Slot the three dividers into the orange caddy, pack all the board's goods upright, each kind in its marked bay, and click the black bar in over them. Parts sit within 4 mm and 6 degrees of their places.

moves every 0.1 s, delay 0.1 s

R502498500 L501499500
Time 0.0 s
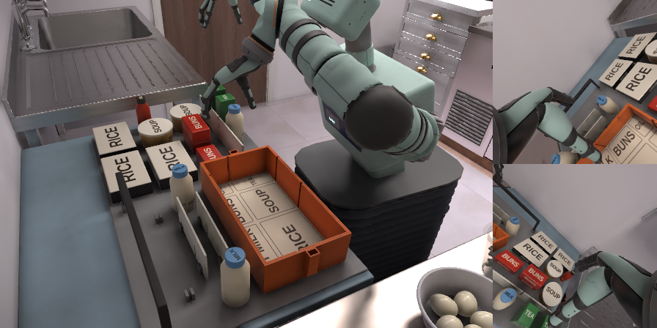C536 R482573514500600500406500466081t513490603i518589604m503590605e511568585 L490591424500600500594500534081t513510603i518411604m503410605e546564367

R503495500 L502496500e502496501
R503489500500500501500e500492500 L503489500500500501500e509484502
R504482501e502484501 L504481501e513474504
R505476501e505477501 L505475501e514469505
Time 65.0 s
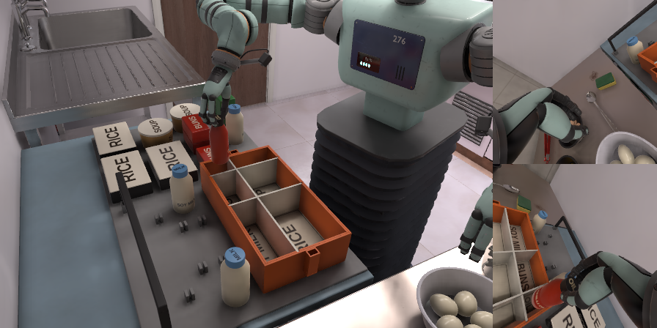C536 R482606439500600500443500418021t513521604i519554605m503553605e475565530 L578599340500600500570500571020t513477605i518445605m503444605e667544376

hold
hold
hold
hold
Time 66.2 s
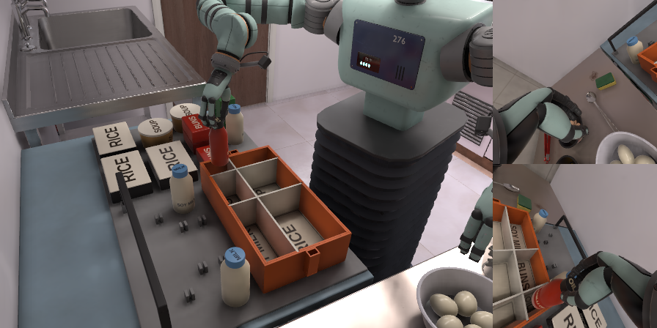C536 R482608439500600500443500418021t513521604i519554605m503553605e475566531 L578599340500600500570500571020t513477605i518445605m503444605e667544376

R500512501499500500500
R500518501
R500523501
R500525501
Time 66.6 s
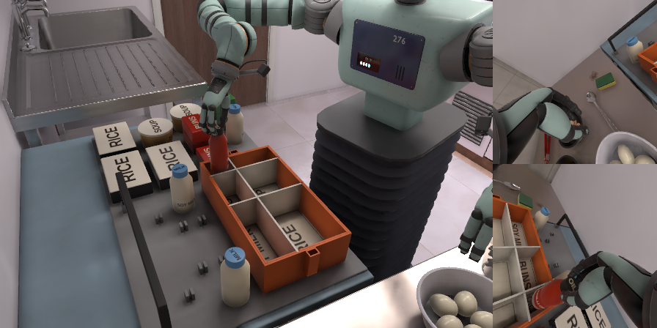C536 R482615439500600499443499418021t513521604i519554605m503553605e475571531 L578599340500600500570500571020t513477605i518445605m503444605e667544376

R501525502
R501523502
R501519501
R501514501
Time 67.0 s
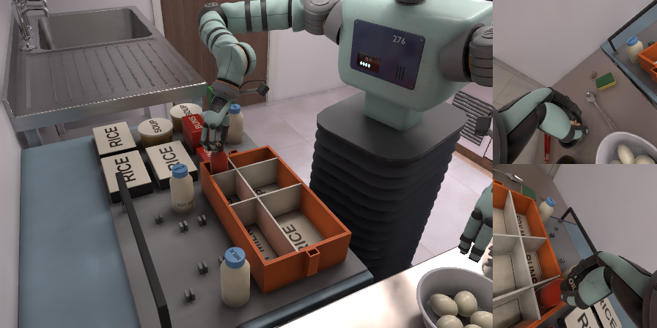C536 R482626439500600499443499418021t513521604i519554605m503553605e476578531 L578599340500600500570500571020t513477605i518445605m503444605e667544376

R500508501
R500504501
hold
hold
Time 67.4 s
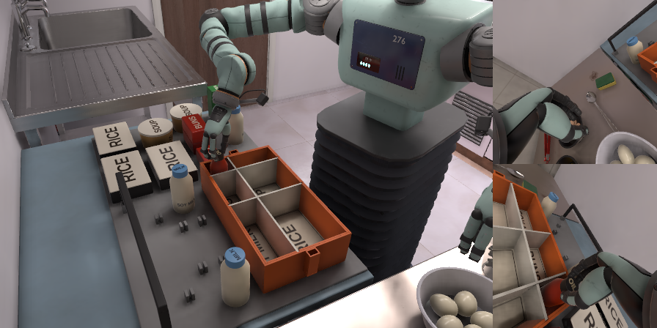C536 R482630439500600499443499418020t513521604i519554605m503553605e476580531 L578599340500600500570500571020t513477605i518445605m503445605e667544376

hold
R501499501t501509498i499494498m501497499
Rt501500500i500499500m500499500
Rt500499500i500501500m500501500
Rt500499500i500502500m500502500
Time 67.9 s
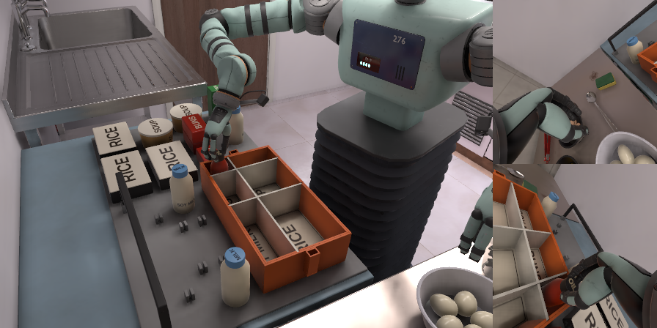C536 R482630439500600499443499418023t513519604i519555605m503554605e476580531 L578599340500600500570500571020t513477605i518445605m503444605e667544376

R500498501t500499500i500502500m500503500
R500497502t500498500i500503500m500503500
R500495502t500492500i500509500m500510500
R500492501t500487500i500514500m500515500
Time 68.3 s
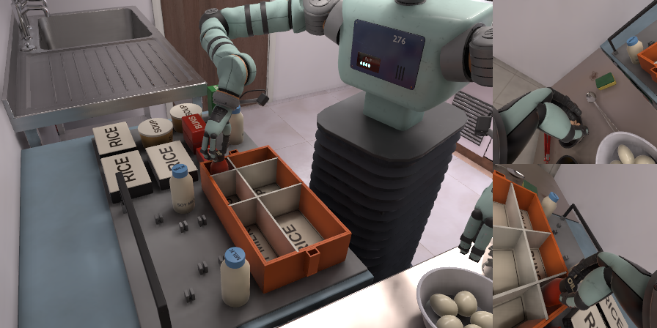C536 R482629439500600499443499418030t513516604i519560605m503559605e476580531 L578599340500600500570500571020t513477605i518445605m503444605e667544376

R500487501t500484500i499517500m500518500
R500483503t500485500i499516500m500516500
R498483508501502501500t500491500
R496486513502504503500
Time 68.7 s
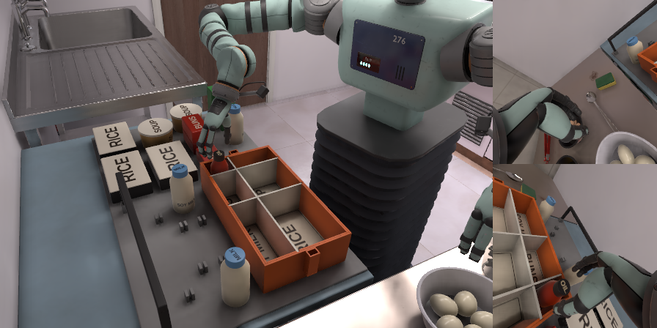C536 R481623440499600499442499418067t513499605i518579606m503578606e476576532 L578599340500600500570500571020t513477605i518445605m503445605e667544376

R494490520503507504500
R492494526504508504500
R490499532506510505500
R489502535507511506500
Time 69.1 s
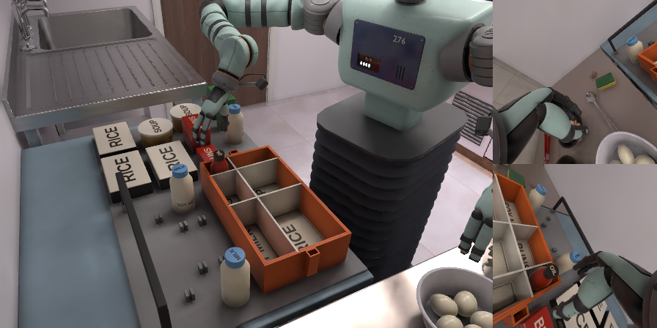C536 R478621451493600506433499426070t513498604i518580606m503580605e476571538 L578599340500600500570500571020t513477605i518445605m503444605e667544376

R488504536507512506500e502490515
R487507536507512505500e503491514
R487509536507512505500
R488510536508512505500
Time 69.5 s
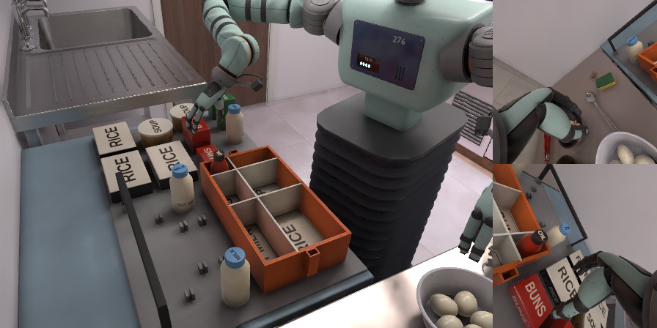C536 R472624467487598517421500439070t513498604i518580606m503580605e478568546 L578599340500600500570500571020t513477605i518445605m503444605e667544376

R489512535508511505500
R489512533507511504500
R490510528506509504500
R492509522506507503500
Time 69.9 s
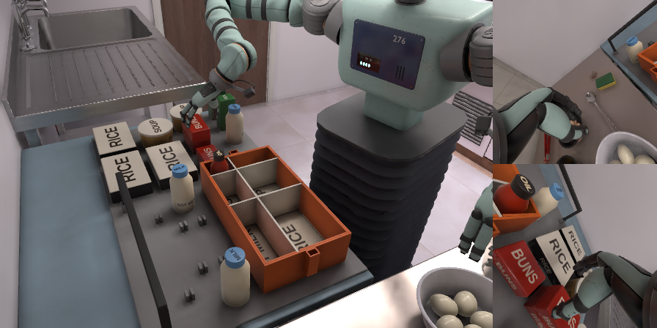C536 R467630482484594529412500452070t513498604i518580606m503580605e479568551 L578599340500600500570500571020t513477605i518445605m503444605e667545376

R495506516504505502500
R497502510502503501500
R499500505
hold
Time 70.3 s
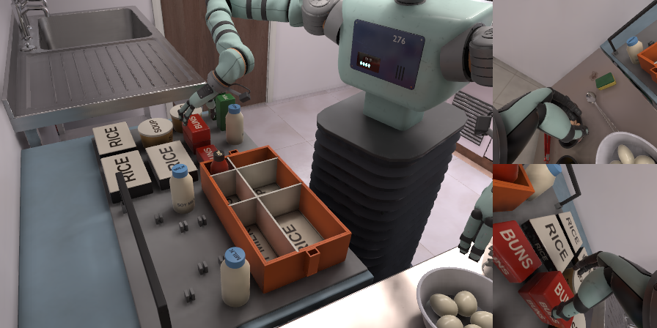C536 R465632486484593534410500457070t513498604i518580606m503580605e480568552 L578599340500600500570500571020t513477605i518445605m503444605e667545376

hold
hold
hold
R501499500
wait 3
R501501501
